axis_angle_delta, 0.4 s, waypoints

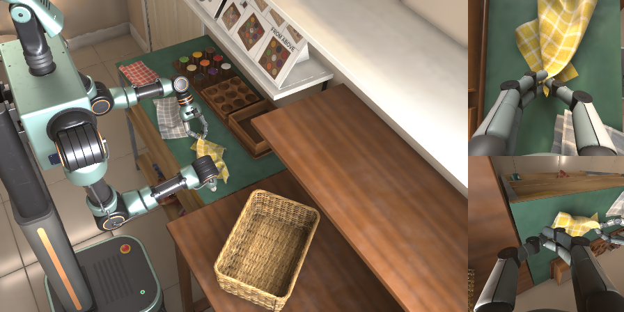R 469 -117 81, 24 43 -87, -10 91 41, 0, tips 0 -6 144, 12 2 146, -12 5 146. L 548 142 29, 14 -49 -86, -99 -5 -13, 0, tips 0 6 146, 12 -5 147, -12 -5 147. Base. Camera 32 -1117 1484, 31 58 -76, 90 -44 3

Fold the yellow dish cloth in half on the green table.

right position: -0.1 0.0 0.0; rotation: 0.73 -0.68 0.11 0.1; thumb: 0.0 0.0 0.0; index: 0.0 0.0 -0.1; middle: 0.0 -0.1 0.0
left position: 0.6 -2.5 0.0; rotation: -0.01 0.02 -1.00 2.4; thumb: 0.0 -1.6 -0.8; index: 0.0 1.3 -0.6; middle: 0.0 1.4 -0.6
base: 0.0 0.2 2.4
